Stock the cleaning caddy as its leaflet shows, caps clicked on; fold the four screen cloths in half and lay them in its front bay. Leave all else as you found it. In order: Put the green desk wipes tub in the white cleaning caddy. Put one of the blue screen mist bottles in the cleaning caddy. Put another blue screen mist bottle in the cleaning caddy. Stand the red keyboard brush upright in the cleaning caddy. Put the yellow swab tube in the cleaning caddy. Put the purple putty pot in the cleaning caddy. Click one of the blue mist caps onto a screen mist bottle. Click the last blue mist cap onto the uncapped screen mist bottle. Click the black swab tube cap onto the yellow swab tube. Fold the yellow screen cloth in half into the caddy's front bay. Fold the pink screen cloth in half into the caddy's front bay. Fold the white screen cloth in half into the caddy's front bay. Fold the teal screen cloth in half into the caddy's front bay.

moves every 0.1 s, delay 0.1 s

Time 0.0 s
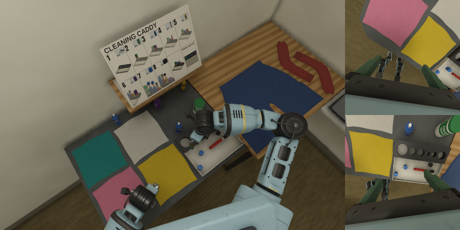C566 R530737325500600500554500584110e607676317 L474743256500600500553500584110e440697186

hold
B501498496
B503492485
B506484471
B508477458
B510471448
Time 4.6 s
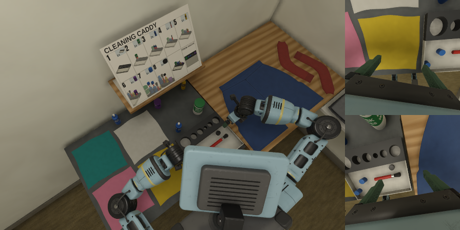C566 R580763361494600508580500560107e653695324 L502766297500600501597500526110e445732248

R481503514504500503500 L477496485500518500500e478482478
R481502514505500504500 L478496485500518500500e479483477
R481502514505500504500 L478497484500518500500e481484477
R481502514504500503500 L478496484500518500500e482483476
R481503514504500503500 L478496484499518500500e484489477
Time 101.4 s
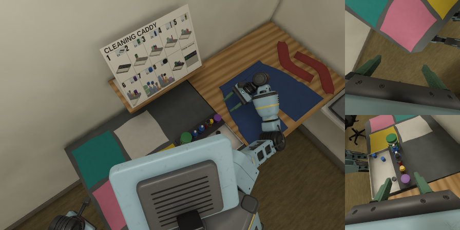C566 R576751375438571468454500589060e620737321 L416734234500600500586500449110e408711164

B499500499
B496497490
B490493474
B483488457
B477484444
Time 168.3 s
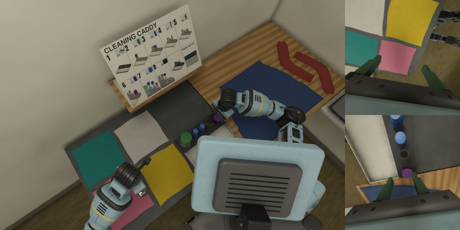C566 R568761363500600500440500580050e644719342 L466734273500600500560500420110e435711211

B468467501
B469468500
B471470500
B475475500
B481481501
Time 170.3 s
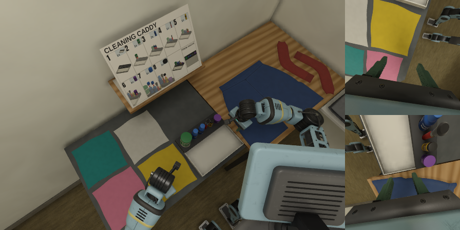C566 R580762347500600500440500580050e653723342 L489743271500600500560500420073e460709202

R463501474500501500500e464495505 L486520505500501500489e498496493
R463501475e462499501 L487520505e499500495
R462502474e461500499 L487521505500500500493
R462501474e461498498 L487521505
R463502474500501500500e461500496 L488522505500501500500
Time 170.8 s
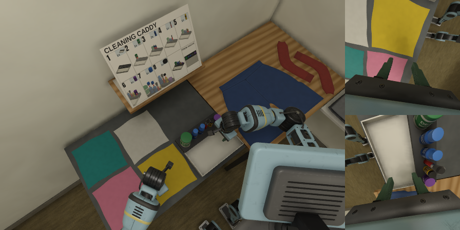C566 R560763333500600500441500581050e633721343 L482754274500600499559500419050e460710200

R463502474 L489522505
R462501474500501501500e461495492 L490522506501501500500
R462504475e462491491 L491522506
R462507478e462494488 L491522506500501500500
R461512480 L491523506
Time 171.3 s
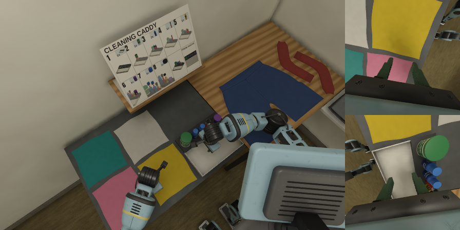C566 R540764319500600500442500582050e611719338 L476766276500600500558500419050e461715201

R460514482 L492523506500501500500
R461517483500501500500 L494524505
R462519484 L495524504
R465524485 L496525502
R470528488 L498524502
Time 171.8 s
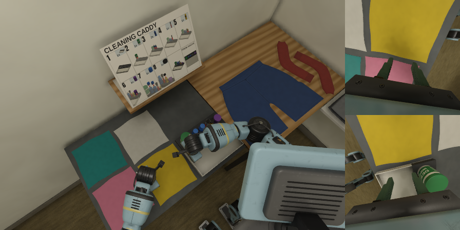C566 R519773309501600499443501582050e592723325 L472779279500600499557499418050e462720202

R480531493 L500522501
R491532497 L500519501
R498527500 L500515500
R500518501 L500510500
R500509500
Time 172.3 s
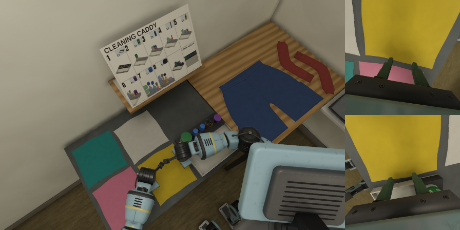C566 R512788306501600499443501582050e588729319 L472789279500600500557500418050e463724203

hold
L500500500
hold
R500501501 L500501500
R500504500 L501505500
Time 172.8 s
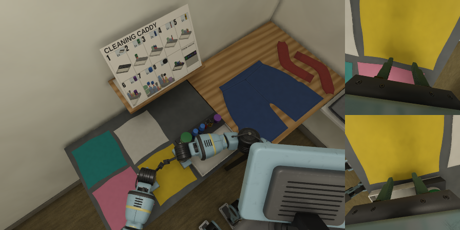C566 R512790306501600500443501582050e588729319 L472790279500600500557500418050e463725203

R501509498501500501500 L501509501
R501514496 L502514501e501503502
R500517496500501501500 L502517501501501500500e502504502
R500516497 L502517501
R500514499 L501515501
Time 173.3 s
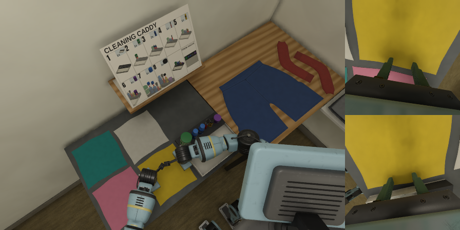C566 R512797305499600500444500583050e588733317 L473797279500600500556500417050e464727204

R500512499 L501512500
R500508500 L500507500
R500504500 L500504500
R500501500
hold
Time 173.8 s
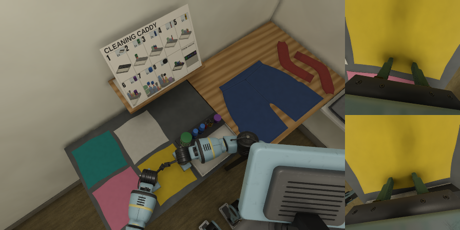C566 R512801305499600500444500583050e588735316 L473801279500600500556500417050e465729204

hold
R500500500 L500501500
R500502500 L500502500
R500503500 L500503500
R500504500 L500503500
R500503500 L500504500
R500504500
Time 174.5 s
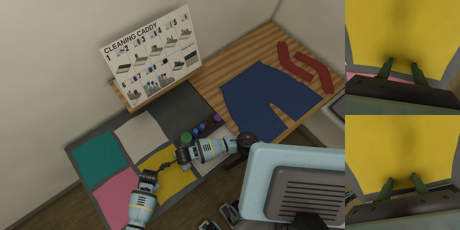C566 R512801305499600500444500583050e588735316 L473802279500600500556500417050e465729204

R500504500500500500495 L500504500500500500493
hold
hold
R499503502 L499503500
hold
hold
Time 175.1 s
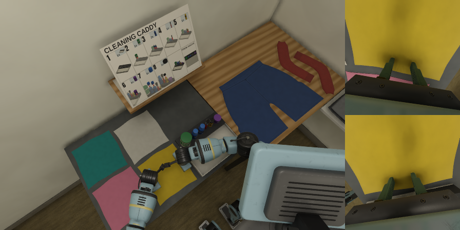C566 R513802304500600499444500583045e588735316 L473802279500600500556500417044e465729204

R499503502501500500492 L499504500500500499494
hold
L499503500
hold
R499503502501500501494 L500504499500499500494
